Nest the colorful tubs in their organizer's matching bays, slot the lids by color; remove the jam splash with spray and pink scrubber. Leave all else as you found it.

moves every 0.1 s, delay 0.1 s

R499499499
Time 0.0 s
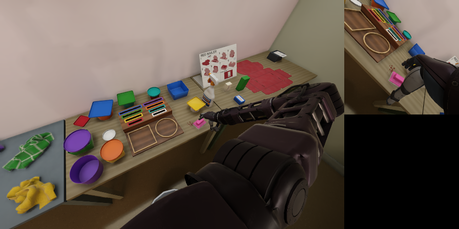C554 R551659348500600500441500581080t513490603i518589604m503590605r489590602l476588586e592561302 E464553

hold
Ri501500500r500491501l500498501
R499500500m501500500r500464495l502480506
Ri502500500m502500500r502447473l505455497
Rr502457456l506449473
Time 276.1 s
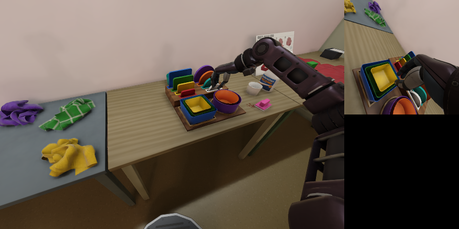C545 R549575367492600506423490563010t512528604i517551606m503551605r489551602l477553592e594551291 E494545

hold
B502496502
B505490505
B508484509
B511477513
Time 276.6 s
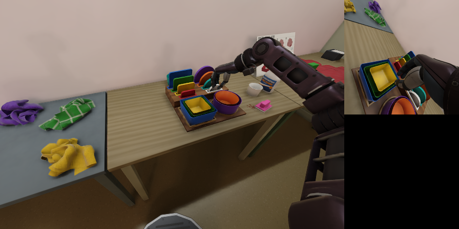C545 R549575367493600506423491563010t512528604i517551606m503551605r489551602l477553592e595551291 E494545

B514470518
B517465521
R500500500 B519460523
B522455526
B525450529
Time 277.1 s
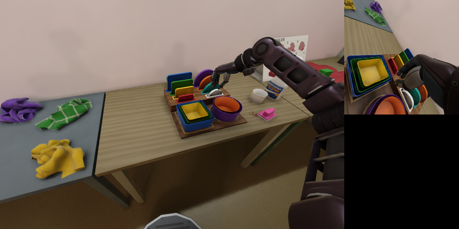C545 R549575367493600506423491563010t512528604i517551606m503551605r489551602l477553592e593551289 E494545

B527446531
B528442533
B529441534
B530440535
B531439536
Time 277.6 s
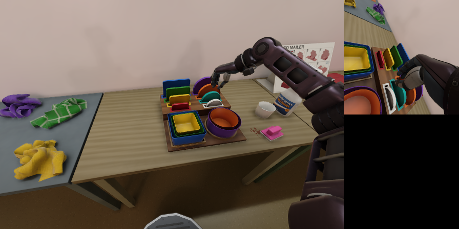C545 R549575367492600506423491563010t512528604i517551606m503551605r489551602l477553592e592551288 E494545

B531438536
B531438536
B530440535
B530441535
B528445532
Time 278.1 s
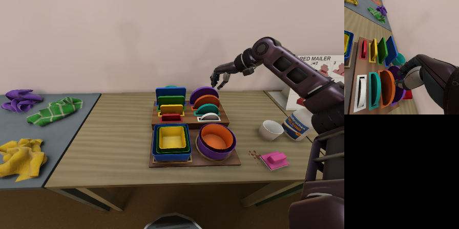C545 R549576367492600506423491563010t512528604i517551606m503551605r489551602l477553592e592551288 E494545

B526447531
B524451528
B522455526
B519460523
B516466520
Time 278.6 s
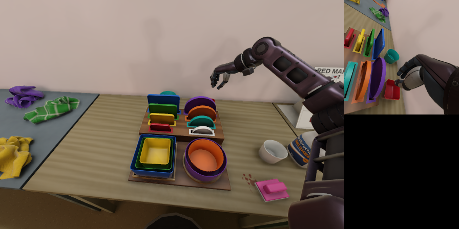C545 R549576367492600506423491563010t512528604i517551606m503551605r489551602l477553592e593551289 E494545

B513473516
B510479512
B507485508
B504492505
hold
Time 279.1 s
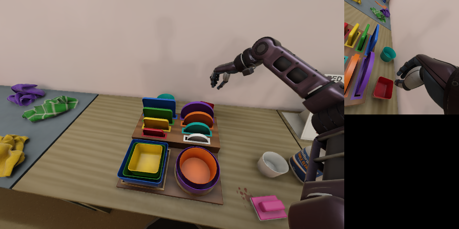C545 R549576366492600506423491563010t512528604i517551606m503551605r489551602l477553592e594551291 E494545

hold
hold
hold
hold
hold
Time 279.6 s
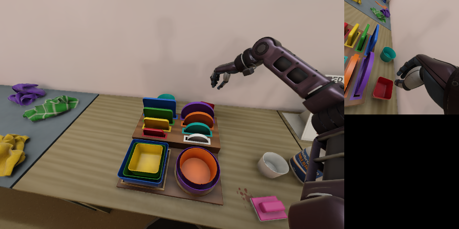C545 R549576367492600506423491563010t512528604i517551606m503551605r489551602l477553592e594551291 E494545

hold
R502510500501497501500
R507521502503494503500
R512534505504491505500
R514541506505490507500
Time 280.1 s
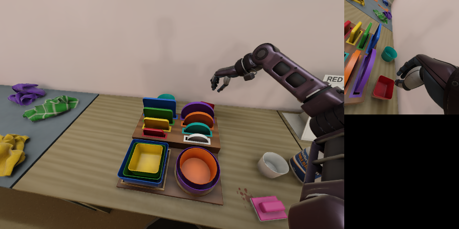C545 R551581367490599507420487559010t512528604i517551606m503551605r489551602l477553592e595553291 E494545

R514543506505489507500
R512538505504490506500
R509529504503492504500
R506520502502495503500
R503510500
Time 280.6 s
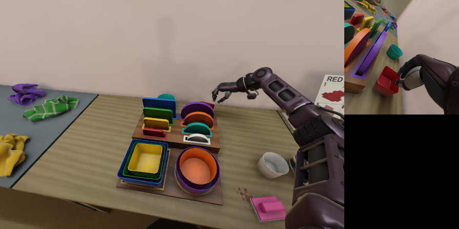C545 R557599370478597511414475544010t512528604i517551606m503551605r489551602l477553592e593564292 E494545

R500503500501499500500
R499500499
hold
R500499499500500500500
hold
R499499499
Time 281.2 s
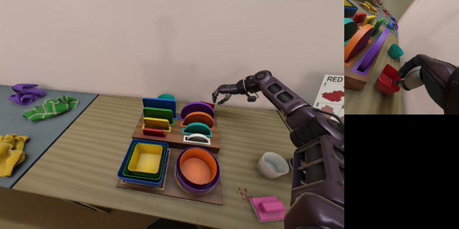C545 R557601371477597511413474543010t512528604i517551606m503551605r489551602l477553592e592566292 E494545

R498505500t500492500i500508500m500508500r500508500l500508500
R497515501500501500500
R496525502
R495531502500501500500e494511503
R495530501
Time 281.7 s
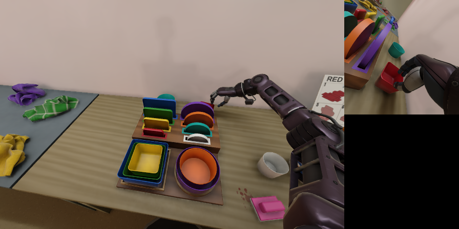C545 R557606372477597511414474543024t512521604i517558606m503558605r489559602l477560592e591569293 E494545

R496525500
R497516500
R498507500
R499501499
hold
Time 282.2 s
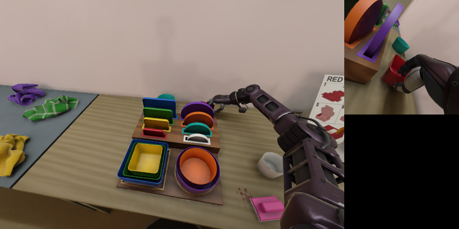C545 R555617372477597511414474544025t512520604i517559606m503559605r489559602l477561592e588573294 E494545

hold
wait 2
Rt500506500i500493500m500495500r500495500l500495500
hold
Ri500493500m500494500r500495500l500495500
Rt500504500i500493500m500494500r500495500l500494500
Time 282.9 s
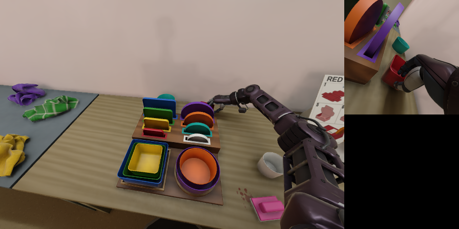C545 R555617372477597511414474544017t512524604i517554606m503555606r489556602l476557592e588573294 E494545

Rt500504500i500493500m500494500r500495500l500494500
Rt500504500i500492499m500494500r500495500l501494500
Rt500504500i500494499m500494500r500495500l501494500
Rt500505500m500494499r500495500l500494500
Rt500503500i500499500r500495500l500495500
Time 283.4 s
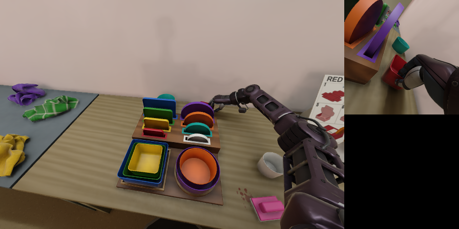C545 R555617372477597512414474544002t512530605i518544606m503546606r489548602l477549592e588573294 E494545

Rt501506498i500496499m500499499r500492500l500494500
Rt501513495i499492497m500498499
Rt502517493i499489495m500497498
Ri499489495r501497499
Rt501517493i499487495m501496498r501497499l500498500
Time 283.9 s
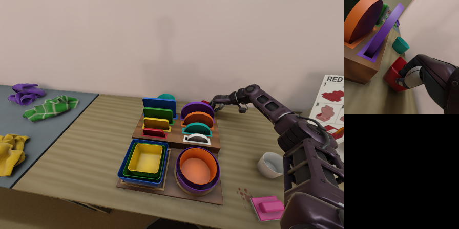C545 R555617372477597512414474544000t513532604i517543606m503543605r489541603l477541592e588573294 E494545

hold
hold
Rm500497499
R499498499
R499488499
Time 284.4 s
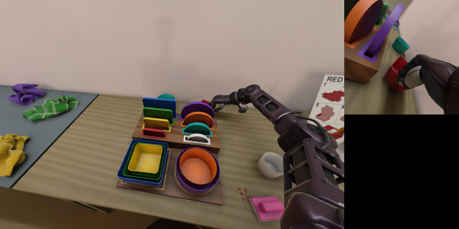C545 R555617372477597512414474544000t513532604i518543606m504542604r489540603l476540592e589573294 E494545

R499476499
R498464497
R496458496
R495449494500499500500
R493441493e507473499
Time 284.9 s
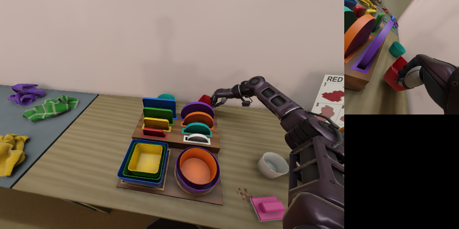C545 R555605372477597512414474544000t513532604i518542606m504542605r489540603l476540592e591568293 E494545

R492435491500498500500e506470498
R490434489500498500500
R486437485500497500500
R481442480500495500500t500517493m500498499r501497498
R473451471500493500500
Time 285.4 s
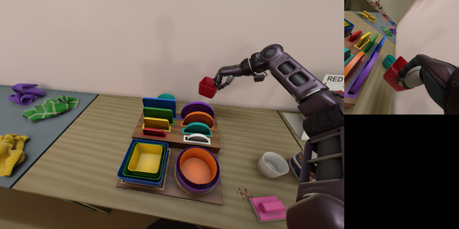C545 R551575367477597511412475541000t513532604i518542606m504542605r489540603l476540592e594555292 E494545

R465462462500492501500
R459477455500491501500e509492491
R456488452500489501500e508496492
R455496451500489500500e505499495
R453500451500489500500e503501497
